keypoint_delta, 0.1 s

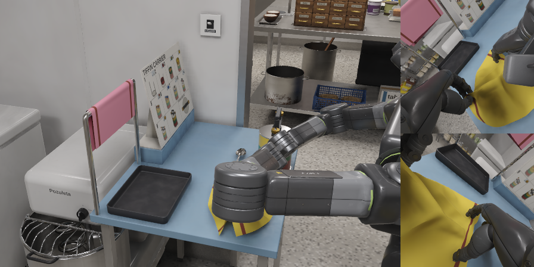R 144 809 1162, 0 100 2, -94 -1 34, 89, tips 15 -4 125, 24 97 125, 6 102 125, -10 40 66, -21 39 60. L 98 730 1003, 1 100 4, 78 2 -63, 0, tips 16 -44 122, 23 -57 125, 6 -54 124, -10 -43 56, -22 -42 51. Base. Camera 1642, 0 45 89, 100 0 0

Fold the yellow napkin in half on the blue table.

R498502501507500497494501502t500495499i500503500m500503500r500500500l500500500 L500500500t500491496i499506497m500503498r500500500l500500500 B500500500
